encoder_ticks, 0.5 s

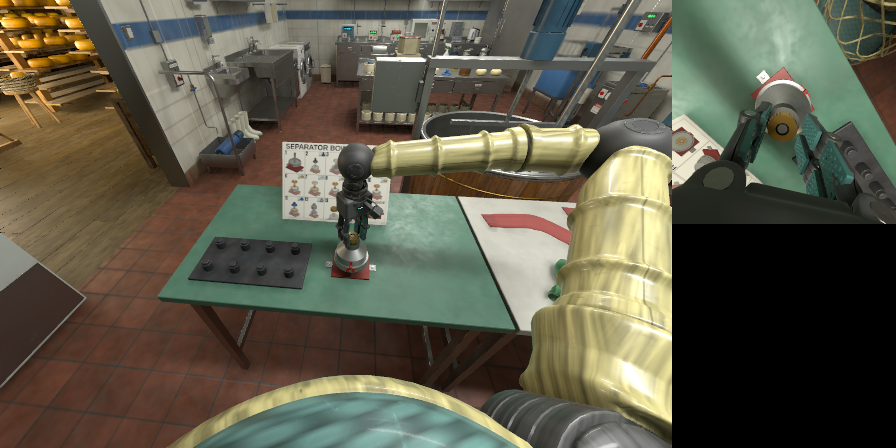R joints 112 55 69 125 99 81 -126, 597 -208 155, 0 0 -100, -23 97 0, 43. Torso joints 599. Head -16 42. Camera 130 -24 653, 71 -20 -68, -28 -96 0
3320,2675,2838,3469,3171,2973,609,43,599,1865,2531

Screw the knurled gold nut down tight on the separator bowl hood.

3305,2678,2857,3469,3167,2983,199,26,599,1865,2531
